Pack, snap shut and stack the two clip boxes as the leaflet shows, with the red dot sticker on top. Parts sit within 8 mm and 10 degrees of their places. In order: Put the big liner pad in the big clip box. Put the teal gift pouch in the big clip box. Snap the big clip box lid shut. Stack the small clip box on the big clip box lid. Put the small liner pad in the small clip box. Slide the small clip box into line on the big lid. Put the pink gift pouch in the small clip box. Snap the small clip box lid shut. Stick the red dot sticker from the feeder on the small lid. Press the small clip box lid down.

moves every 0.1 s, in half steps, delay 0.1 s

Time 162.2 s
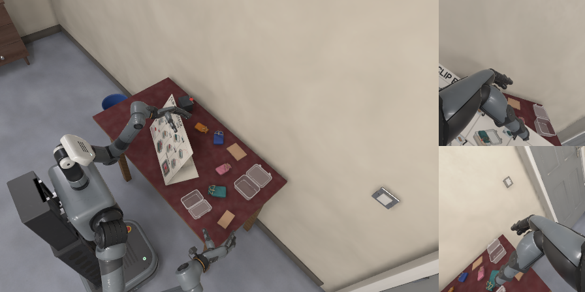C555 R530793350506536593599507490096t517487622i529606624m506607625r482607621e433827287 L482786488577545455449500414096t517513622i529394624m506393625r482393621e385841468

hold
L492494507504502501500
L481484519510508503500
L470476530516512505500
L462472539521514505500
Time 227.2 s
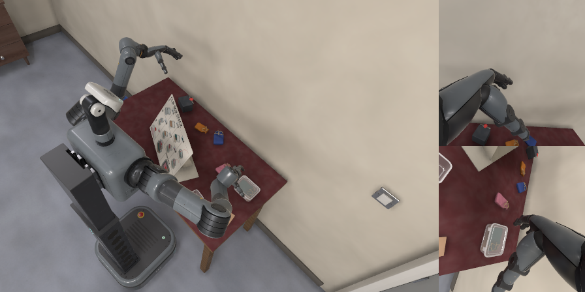C555 R557820423558581493480523595096t517476617i531619615m506622615r481620613e515719336 L466738542572562469449516415096t517513622i529394623m506393625r482393621e387794507

R472482491512460504500t500498498m500498502
R474488491509460504500t500499500i500501500
R470490493508454506500i500501500
R466490500505448506500
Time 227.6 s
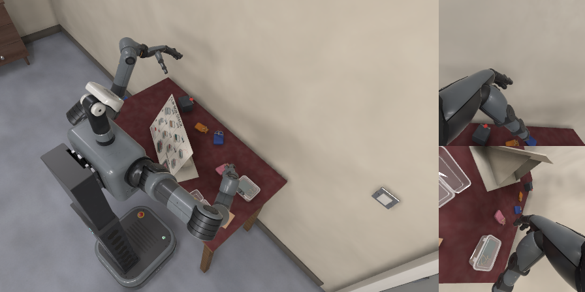C555 R551816423555582518451514586096t517476617i531619615m506620616r481620613e510717331 L467739542572562469449516415096t517513622i529394623m506393625r482393621e387794507

R460494500500442507500t500497498
R459498505496438509500t500498499
R459506505490438510500t500498498
R458510506484440511500
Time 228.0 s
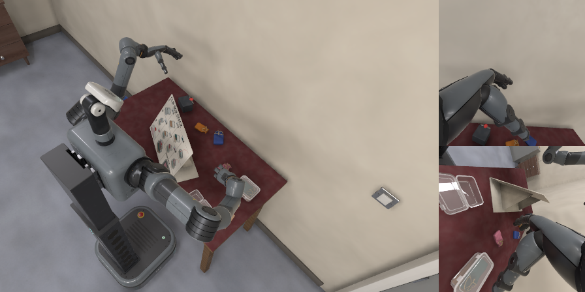C555 R541815424537584539418510556096t517475616i531619616m506620617r481620613e513718334 L466739542572562469449516415096t517513622i529394623m506393625r482393621e387794507

R457514508478440509500
R457518508475440507500
R456522510472444504500
R453526510468446503500
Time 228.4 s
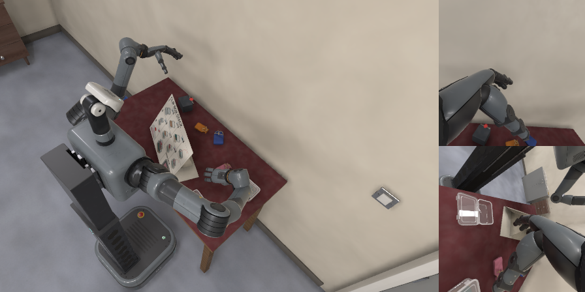C555 R531819425514592537401510513096t518477617i531619616m506620617r481620613e522726341 L467739542572562469449516415096t517513622i529394623m506393625r482393621e387794507

R449532505464448501500e550540567
R446540500462448497500
R436550493460450493500
R426562483459454492500
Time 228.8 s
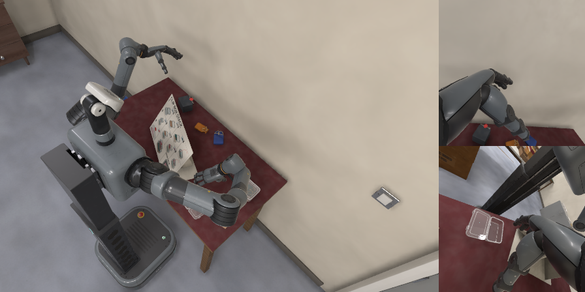C555 R519827424504599515405508470096t518477617i531619616m506620617r481620613e532735356 L467739542572562469449516415096t517513622i529394623m506393625r482393621e387794507

R423570473463460493500
R427572468469468495500
R444556468480480497500
R462536477488490499500
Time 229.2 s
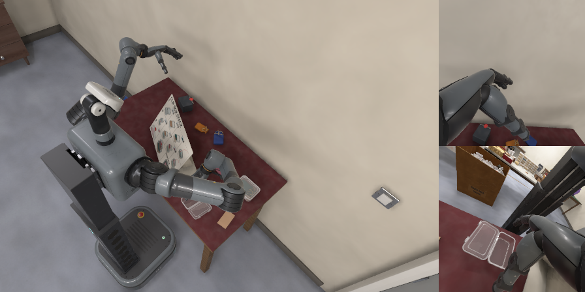C555 R503841417508599492417502444096t518477617i531619616m506620617r481620613e536746371 L466739542572562469449516415096t517513622i529394623m506393625r482393621e387794507

R481518489496496499500
hold
hold
hold
